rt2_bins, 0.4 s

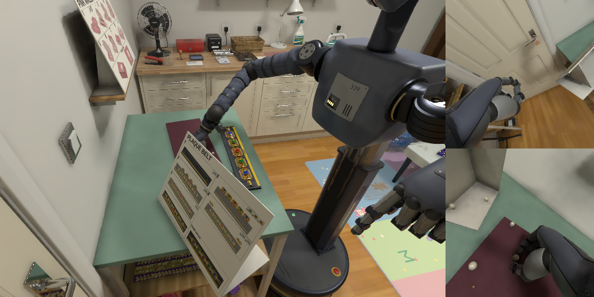R 525 -306 25, 0 15 -99, 100 0 0, 11, tips 15 28 125, 15 65 125, 6 43 74, -10 40 66, -22 39 60. L 397 384 414, 0 0 -100, -100 0 0, 0, tips 33 -78 94, 28 -110 121, 5 -40 64, -10 -38 59, -22 -37 55. Base. Camera 729 474 718, -31 -72 -62, -93 37 3

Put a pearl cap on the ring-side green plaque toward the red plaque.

0 128 128 128 128 128 128 250 128 133 128 128 122 128 128 128 128 128 128 128 128 128 128 128 128 128 128 128 128 255 128 128 128 128 128 128 128 128 128 128 128 128 128 128 128 128 128 128
